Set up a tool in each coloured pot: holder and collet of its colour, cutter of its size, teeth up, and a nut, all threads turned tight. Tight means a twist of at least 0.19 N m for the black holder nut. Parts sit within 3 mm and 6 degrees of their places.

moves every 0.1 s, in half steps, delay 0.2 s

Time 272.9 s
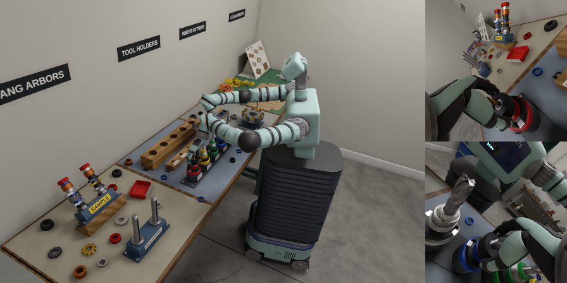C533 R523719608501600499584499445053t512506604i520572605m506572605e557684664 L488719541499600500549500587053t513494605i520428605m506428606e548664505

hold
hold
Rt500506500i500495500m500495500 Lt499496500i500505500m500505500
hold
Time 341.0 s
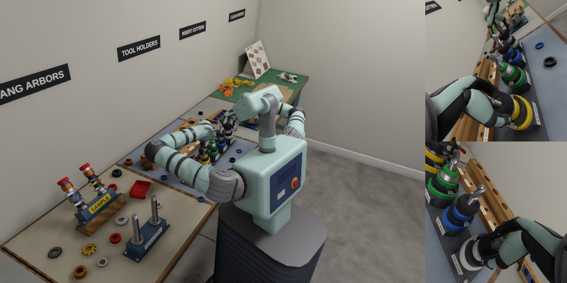C533 R534718631502600500406501534042t512512605i520567605m505567605e626676599 L500718564500600499494499400043t513488604i520433605m505433605e452672481

R501496497500608500500 L501496497499598498500
R501496497502608499500 L501496497499598498500
R501496497502610499500 L501496497500600500500
R501496497502608499500 L501496497500600500500
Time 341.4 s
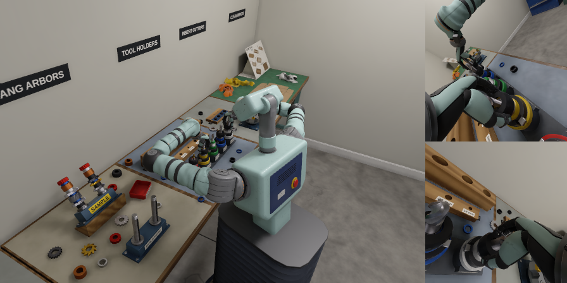C533 R534718631500600499451501587042t512512605i520567605m505567605e620675601 L500718564500600499434499425043t513488604i520433605m505433605e453679482

R501494497502600499500 L502496496500600500500
R499494498502562499500 L502496496500598500500
R501494497502522499500 L502494496500592500500
L502494496501558502500
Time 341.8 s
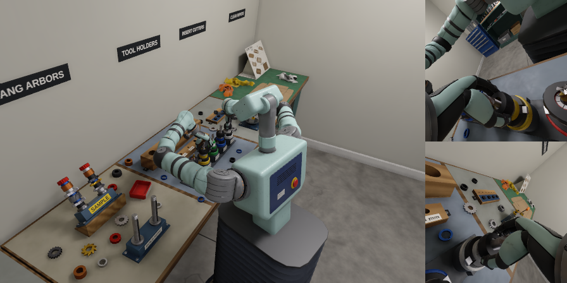C533 R534718631500600499534501594042t512512605i520567605m504566605e601673604 L500718564500600499400500500042t513488604i520433605m505433605e466681498

hold
R501494497m501491498
hold
L501496494500500500500
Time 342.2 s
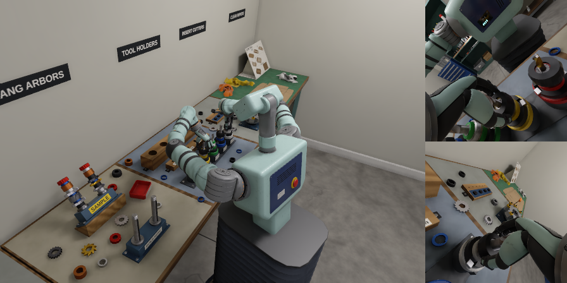C533 R534718631500600500538500592042t512511605i520566605m504566605e600673604 L500718564500600500406500535042t513488604i520433606m505434605e472679503

hold
Rt501511499i499495500m500495499 L501496497500498500500t500489499i500505500m500506499
R501494497500498500500t500501500i499500500m499500500 Lt501500500i500499500m500500501
R501496497500488500500t500499500i500501500m500501500 L501496494500490500500t500501500m500499500e498514497
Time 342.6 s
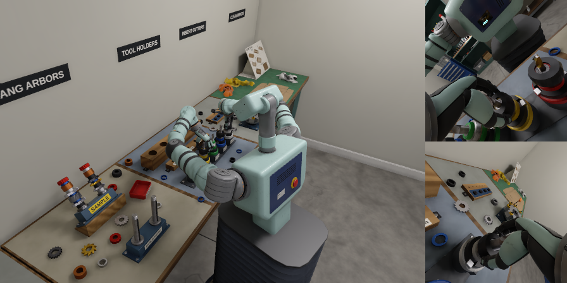C533 R534718631500600499538500592042t512511605i520566605m505566605e600673604 L500718564500600500406500535043t513489604i520433606m505434605e472679503

R501496497502478499500t500499500i500502500m500502500 L501496494500478500500t500501500i500498500m500498500e487522487
R500496496500456500500t500499500i500502500m500502500 L500496496500454500500t500501500i500498500m500498499
R500496496498426501500t500498500i500503500m500503500 L500498496500424500500t501502500i500497500m500497500
R501496497501410502500t500496500i500504500m500504500 L500498496501406502500t501503500i500496500m500497500
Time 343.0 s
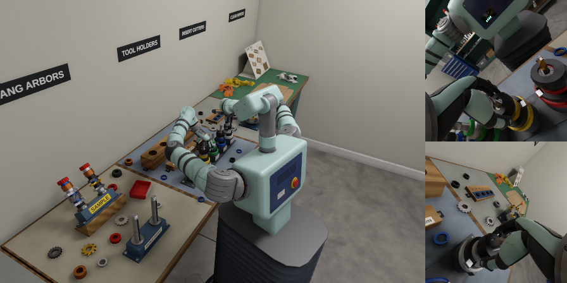C533 R534718631501600500526500597047t513509605i520568605m505568605e605675604 L500718564500600499402500522047t513492605i520432606m505432606e468682499

R502496496501404502500t500497500i500503500 L500496496501398502500t500502500m500497500
R502496496501402502500t500499500 L501496497502398499500
R501496497501402502500 L501498497502398499500
R499498498498402501500 L501498497502400499500
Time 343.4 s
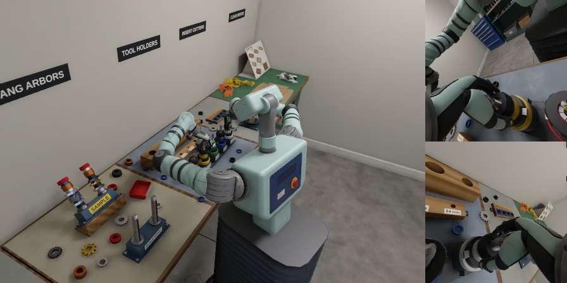C533 R534718631501600500468501595053t513506605i520572605m505571605e617677602 L500718564499600499408499461053t513494605i520428606m505429605e458685488

R500498500498402501500 L501498497502400499500
R502498499499404503500 L501498497502398499500e497468502
R502498499499404503500 L499496498502398499500
R501498497500402500500 L500496500502398499500
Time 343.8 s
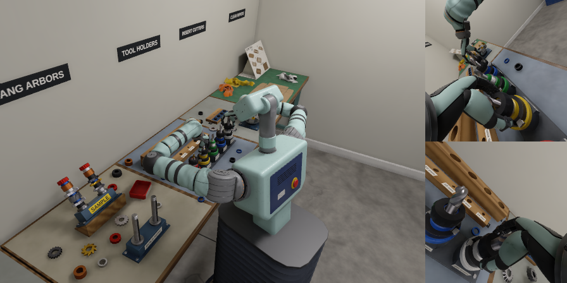C533 R534718631501600500412501547054t512506605i520572605m505572605e625676599 L500718564499600499462499408054t513494605i520428606m505428605e452679480

R501498497500402500500 L500496500500398500500
R501498497501402502500 L501496497500398500500
R501498497501402502500 L501496497500398500500e564430566
R500498496500402500500 L501496497498396501500
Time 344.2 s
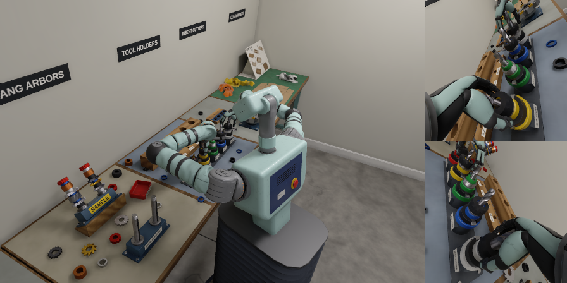C533 R534718631500600500406500467054t512506605i520572605m505572605e614685602 L500718564501600500546500411054t513494605i520428606m505428605e459667491

R500498496502402499500 L499494498498396501500
R501496497502426499500 L501494497499420503500
R502496499502466499500 L501494497499462503500
L502494496500490500500
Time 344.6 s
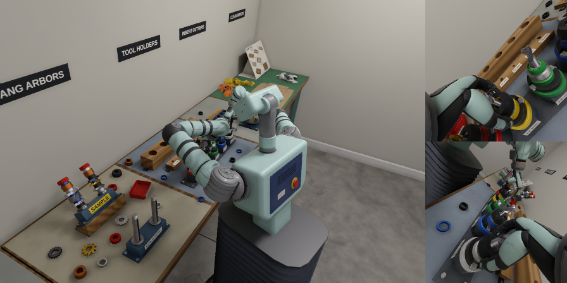C533 R534718631499600500452499413054t512506605i520572605m505572605e594683603 L500718564500600501594500467054t513494605i520428606m505428605e475653503

hold
hold
R501498497500500500500
Rt500502500i500497500m500497500 L499498498t500497500i500501500m500503500
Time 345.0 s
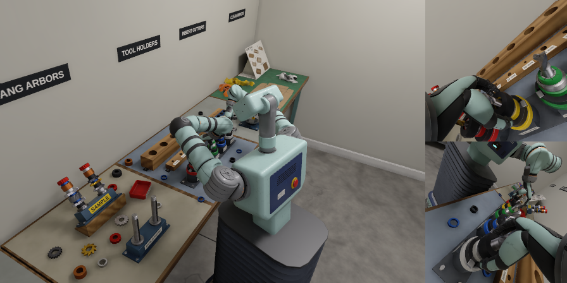C533 R534718631500600500459500409054t512506605i520572605m505572605e593683603 L500718564500600501597500476054t513494605i520428606m505428605e477652504

R500496496500502500500t500504500i500495500m500495500 L499498498500502500500t500495500i500503500m500505500
R500496496500504500500i500495500 L501498497500504500500m500505500
R502498496500508500500t500504500i500495500m501495500 L501496497500508500500t499495500i500504500m500505500
R502498496500514500500t500504500i500499500m501500500 L500496496500514500500t499501500i500504500m500501500
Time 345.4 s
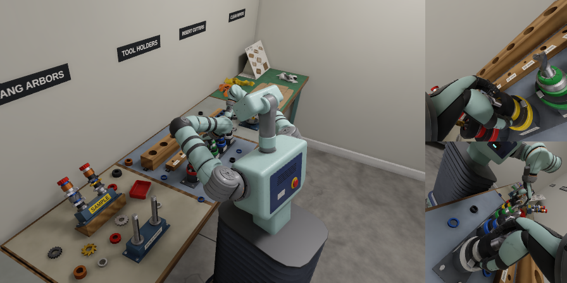C533 R534718631500600500459500409050t513507605i520570605m505570605e593683603 L500718564500600500597500475050t513492605i520428606m505430605e476652504

R501498497500526500500t500503500i500498500m500498500 L500498496500526500500i500504500
R501496497500540500500t501510499i499495500m500494499 L501498497500540500500t500499500i499500500m500501500
R501496497500568500500t502518497i499491499m499490497 L502498499500564500500t500491499i499504499m500505499
R501498497500596500500t502519496i499489498m499489497 L503496498500586500500t501483498i499508499m500509498
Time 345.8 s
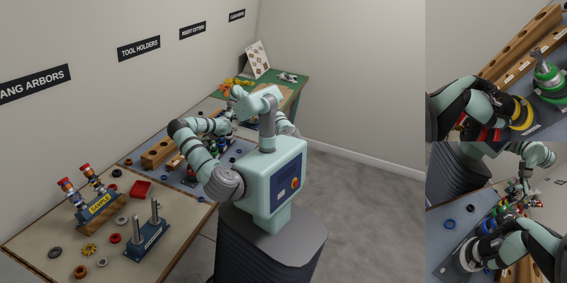C533 R534718631500600500444500417046t512510605i520568605m506568606e599684603 L500718564500600500592500460047t513491605i520432606m505432605e471655501

R503496498500606500500t502521496i499487498m499488497 L501496494502596499500t501479496i499511498m500511497
R503496498501608502500 L500498496501600497500m500511497
R502496499501608502500 L500498496500600500500t500480496i499511498m500513497
R503496498501608502500t501520496m500488497 L500496496500598500500i499511499
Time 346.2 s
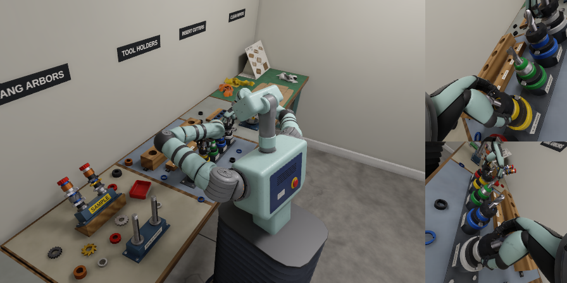C533 R534718631501600500404501473042t513512604i521567605m505567605e619683601 L500718564500600500549500413042t514488604i520433605m505432605e457669488

R502496496500608500500 L501496497501598497500
R502496496500608500500e497484502 L501496497501600497500
R501496497501610502500 L499496498502600499500
R501496497501610502500 L499496498500598500500
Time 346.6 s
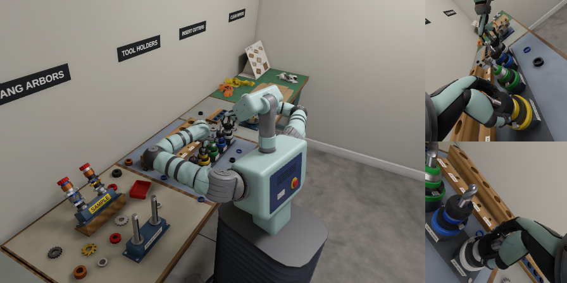C533 R534718631501600500415501552042t513512604i521566605m505567605e625675599 L500718564500600499475499403042t513487604i520433605m505433605e452678480

R501496497500608500500 L501496497499598498500
R501496497502608499500 L501496497499600498500
R501496497502610499500 L501496497500600500500
R501496497501602497500 L502496496500598500500
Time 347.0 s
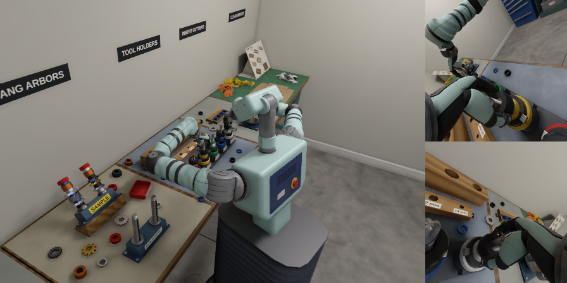C533 R534719631500600499480501598042t513512604i521566605m505567605e612676603 L500718564500600499416500446042t514488604i520433605m505433605e457683487

R501494497502562496500 L503496498500600500500
L503496498500594500500
L503494498500556500500
L502494496501520502500t498480496
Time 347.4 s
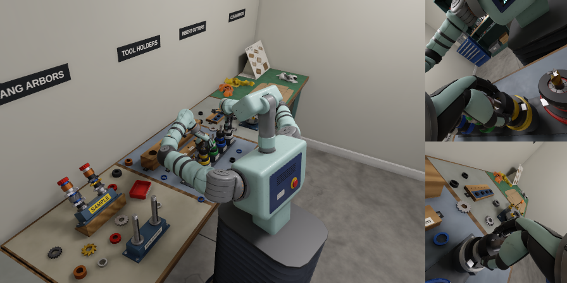C533 R534719631501600500538500593042t512511604i521565605m505566605e600673604 L500718564501600500402501519042t514488604i520433605m505433605e470680501

hold
hold
hold
hold
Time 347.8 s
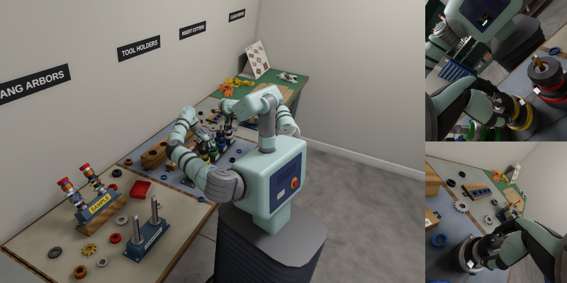C533 R534719631501600500538500593042t512511604i521565605m505566605e600673604 L500718564500600500406500535042t513488604i520434605m505433605e472680503

Rt503522496i498490498
hold
hold
Rt501511499i499495499m500495499 L502496496500498500500t499489499i500505500m500506499
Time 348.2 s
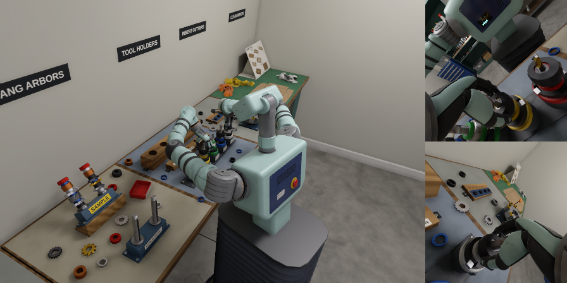C533 R534719631501600500538500593042t513511604i520565605m505566605e600674604 L500718564500600500406500535042t513488604i520434605m505433605e472680503

R500494496500496500500t499500500i501500500m501500500 L502496496500494500500t500499500i500500501m500501500
R500494496501484502500t499499500i500501500m500501500 L501496497500484500500t500501500i500499500m500499500
R501494497501468502500t499498500i500501500m500501500 L501496497500468500500t500501500i499498500m500498500
R502496496500442500500t500498500i500502500m500502500 L500498496500438500500t500501500i500498500m500498500
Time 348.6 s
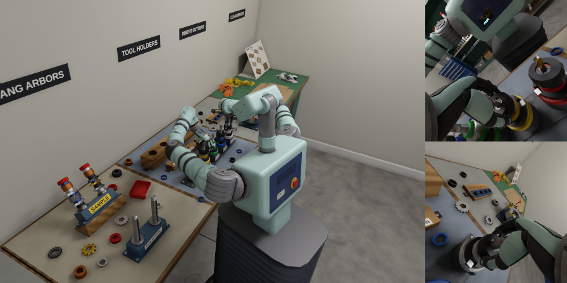C533 R534718631500600500533500595045t513509605i521567605m505567605e602674604 L500718564500600500404500529045t513490605i521433606m505432606e470680502

R502496496500416500500t500498500i500503500m500503500 L500498496500412500500t501502500i500497500m500497500
R500496496500404500500t500497500i500505500m500504500 L500496496500402500500t500504500i500496500m500496500
R501496497500402500500t500498500 L500496496502398499500m500497500
R502496496501402502500t500499500 L501498497502398499500t500502500
